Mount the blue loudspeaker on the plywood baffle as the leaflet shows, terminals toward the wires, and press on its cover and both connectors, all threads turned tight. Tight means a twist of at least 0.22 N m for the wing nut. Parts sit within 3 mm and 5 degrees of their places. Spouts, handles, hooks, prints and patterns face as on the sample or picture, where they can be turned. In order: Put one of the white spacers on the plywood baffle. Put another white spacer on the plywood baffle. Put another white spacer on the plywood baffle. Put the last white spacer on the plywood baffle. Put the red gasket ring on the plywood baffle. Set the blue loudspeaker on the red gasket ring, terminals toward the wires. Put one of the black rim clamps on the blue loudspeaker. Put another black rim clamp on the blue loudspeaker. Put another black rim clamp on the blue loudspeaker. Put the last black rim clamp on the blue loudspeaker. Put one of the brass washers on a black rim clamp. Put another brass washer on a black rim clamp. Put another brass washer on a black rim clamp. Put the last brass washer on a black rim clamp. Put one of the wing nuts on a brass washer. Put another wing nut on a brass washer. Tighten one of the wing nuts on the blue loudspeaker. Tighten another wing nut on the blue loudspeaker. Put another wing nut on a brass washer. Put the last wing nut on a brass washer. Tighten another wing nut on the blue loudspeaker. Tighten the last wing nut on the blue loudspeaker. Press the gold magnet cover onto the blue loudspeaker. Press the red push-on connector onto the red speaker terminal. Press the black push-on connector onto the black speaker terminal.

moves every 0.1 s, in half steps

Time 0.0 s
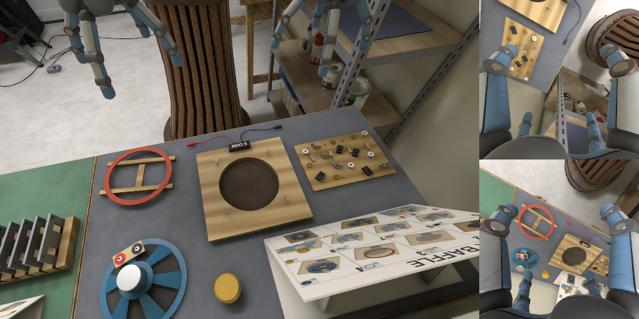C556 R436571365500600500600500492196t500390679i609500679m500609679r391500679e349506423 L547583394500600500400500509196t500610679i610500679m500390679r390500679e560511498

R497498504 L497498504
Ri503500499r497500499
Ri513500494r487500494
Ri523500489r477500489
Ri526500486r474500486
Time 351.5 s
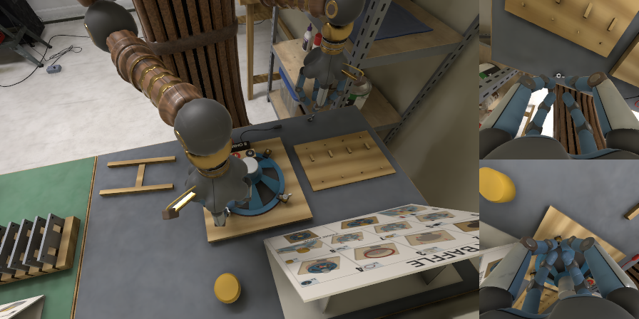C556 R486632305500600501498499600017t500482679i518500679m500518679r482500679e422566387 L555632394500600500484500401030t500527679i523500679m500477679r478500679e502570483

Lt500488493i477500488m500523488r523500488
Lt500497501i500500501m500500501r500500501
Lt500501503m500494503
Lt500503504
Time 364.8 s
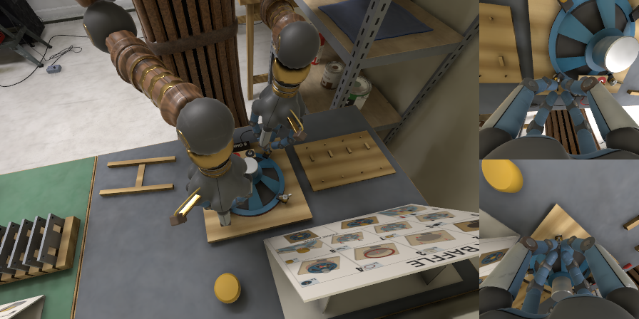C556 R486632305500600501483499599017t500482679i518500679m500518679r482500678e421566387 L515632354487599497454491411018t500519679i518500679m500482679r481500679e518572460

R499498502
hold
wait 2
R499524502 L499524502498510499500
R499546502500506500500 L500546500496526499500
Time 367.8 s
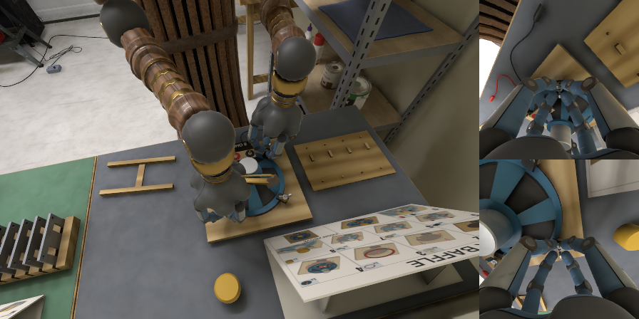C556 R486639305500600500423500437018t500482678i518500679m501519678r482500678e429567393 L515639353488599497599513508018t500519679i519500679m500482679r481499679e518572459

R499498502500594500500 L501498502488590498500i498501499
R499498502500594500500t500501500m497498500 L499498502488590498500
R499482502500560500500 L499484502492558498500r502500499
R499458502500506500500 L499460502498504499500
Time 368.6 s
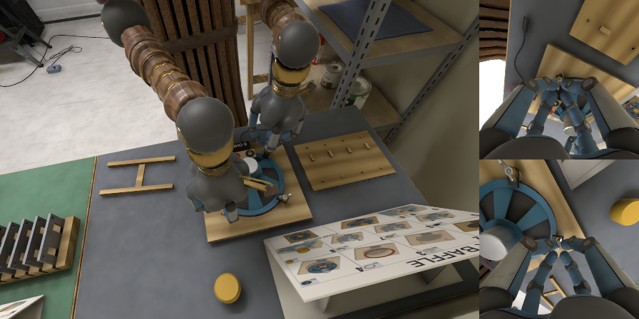C556 R486632305500600500415500448016t500482679i518500679m498517678r482500678e429567393 L516632353487599497599513498018t500519679i517501678m500482679r483500678e518572460

R500500500500408500500 L500500500512408502500
R499500502500406500500 L498498501511408503500
R499498504500406500500 L499498504511408503500
R499498504500408500500 L499498504511410503500
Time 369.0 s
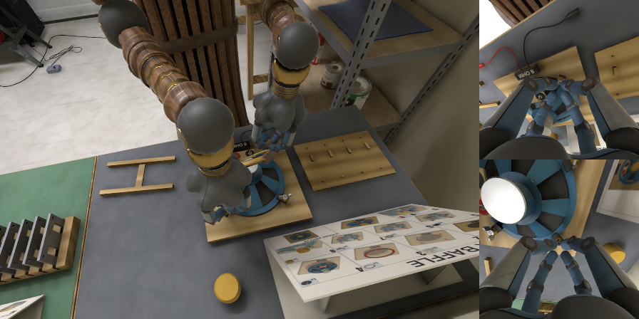C556 R486632305500600500471500404017t500481679i518500679m500518679r482500678e428567392 L516632353488599497576511564018t500519679i518500679m500482679r482500679e518572459

R499498502500408500500 L499500502511410503500
R499498502500408500500 L500500500511408503500
R498498501500408500500 L500498500511408503500
R499500502500408500500 L499498502511408503500
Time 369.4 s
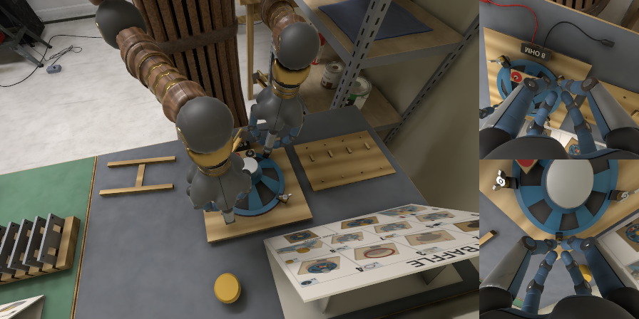C556 R486632305500600500541500409018t500481679i518500679m500518679r482500678e426567392 L516632353487599497515505599018t500519679i518500679m500482679r482500679e519572459

R499498502500408500500 L499498504511408503500
R499498502500408500500 L499500504511408503500
R499498502500408500500 L499500502511410503500
R499498502500408500500 L499498502511410503500
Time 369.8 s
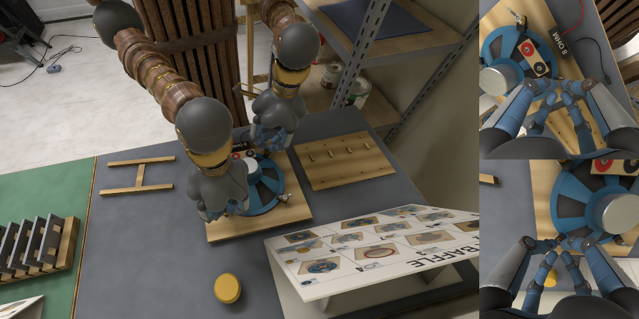C556 R486632305501600500591499458018t500481679i518500679m500518679r482500678e425567391 L515632353487599497447495585018t500519679i518500679m500482679r482500679e519572459

R499498502500408500500 L499498502512408502500
R499498502500408500500 L499498502512408502500
R499498502500408500500 L499498502510408503500
R499498502500408500500 L499498502510408503500
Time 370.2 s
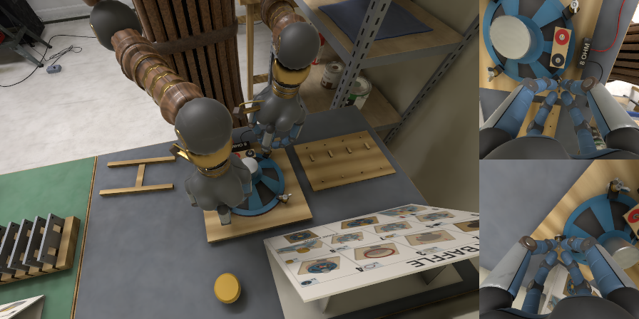C556 R486632305501600500596499529018t500481679i518500679m500518679r482500678e424567389 L516632353487599497405489528018t500519679i518500679m500482679r482500679e519572459

R501498502500408500500 L499500502511410503500
R499498502500408500500 L499500502511410503500
R499500502498408499500 L499498502511408503500
R500498500498408499500 L499498502512408502500
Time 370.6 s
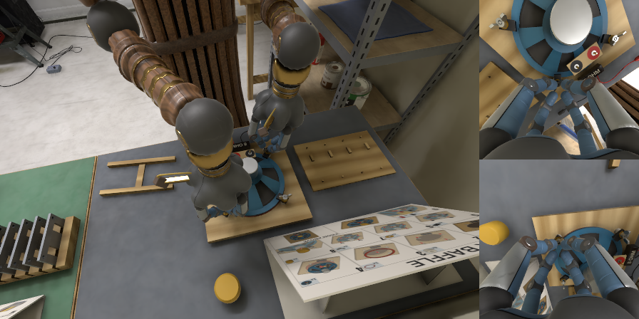C556 R486632305500600500553499585018t500481679i518500679m500518679r482500678e423566388 L515632353487599497410487458018t500519679i518500679m500482679r482500679e519572459

R499498502500408500500 L499498502512408502500
R499498502500408500500 L499498502510408503500
R499498502500420500500 L499500502510420503500
R499498502500456500500 L499500502506456502500
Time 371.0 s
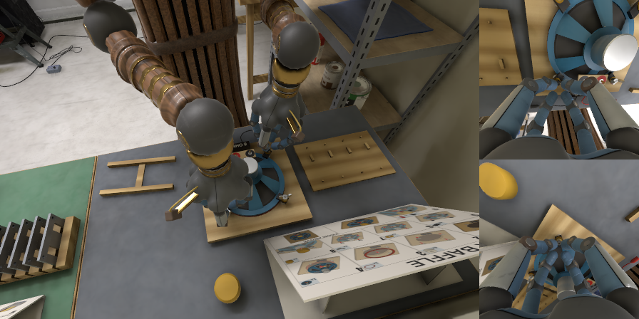C556 R486632305500600501488499599018t500481679i518500679m500518679r482500678e421566387 L515632353487599497457492410018t500519679i518500679m500482679r482500679e519572459

R499498502500488500500
hold
R499498502500500500500
hold
hold
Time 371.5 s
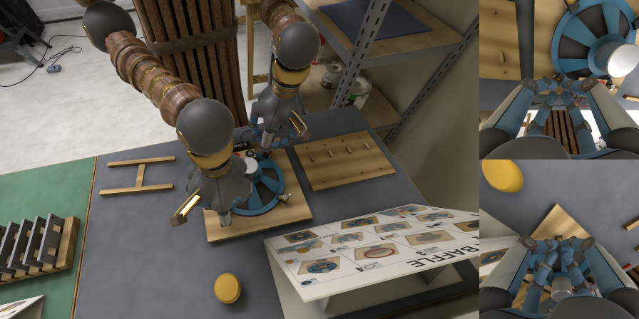C556 R486632305500600501482499598018t500481679i518500679m500518679r482500678e421566387 L515632353487599497462492408018t500519679i518500679m500482679r482500679e519572459

hold
R499526502 L499524502
R499548504500506500500 L499546502498506499500
R499532502498540499500 L501532502494538498500
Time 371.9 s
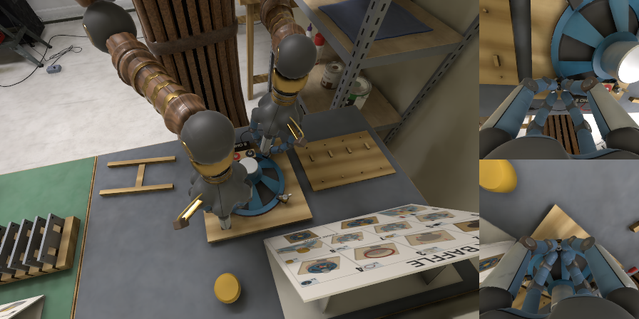C556 R486639305500600501489499599018t500481679i518500679m500518679r482500678e421566387 L515638353487599497456492411018t500519679i518500679m500482679r482500679e518572460

R499508502498574499500 L501508502490574497500
R499498504500588500500 L499498502489588497500
R499498502500592500500 L499498502489590497500
R499500502498592499500r500499500 L499500502488590498500t500499499m502500500
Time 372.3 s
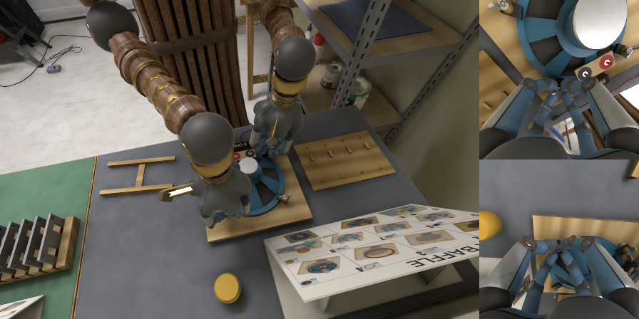C556 R486639305500600501554499584018t500481679i519499679m500518679r482501679e422566388 L516639353487599497410487459018t500519679i518500679m498481679r482500679e518572460

R499498502500590500500i499502500 L499500502488590498500
R499498502500590500500 L499498502489590497500t500498499m503500501
R499498502500592500500r500498500 L499498502489590497500
R499498502500592500500i499502500 L499498502489590497500m503501500
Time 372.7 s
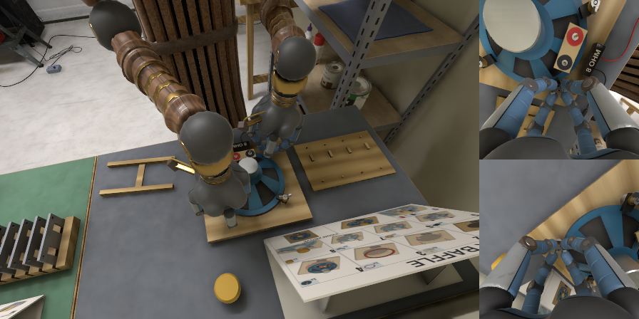C556 R486639305501600500596499529017t500482679i519499679m500518679r481501679e424567390 L515639353487599497405489527018t500519679i518500679m500481680r482500679e518572460

R499500502500590500500i499502500 L501498502489590497500
R499498502500590500500r501498500 L501500502489592497500
R498498501500592500500i499502500 L499500502488592498500
R499500502500592500500 L499498502490590497500
